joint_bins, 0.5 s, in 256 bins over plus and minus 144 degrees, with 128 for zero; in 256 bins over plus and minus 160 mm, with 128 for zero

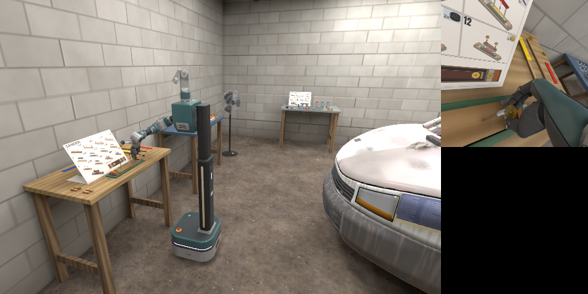R joints 60 -7 -91 83 32 -111 126, 454 160 46, -2 1 -100, 76 -65 -2, 20, tips 13 28 124, 24 63 125, 7 63 125, -9 40 58, -21 40 52. Torso joints 788. Base. Camera -758 1650 768, 29 -90 -33, -95 -31 0

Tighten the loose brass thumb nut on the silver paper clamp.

129 126 128 125 132 126 134 12 129 128 128 128 128 128 128 128 128 128 130 127 128 129 127 127 128 128 128
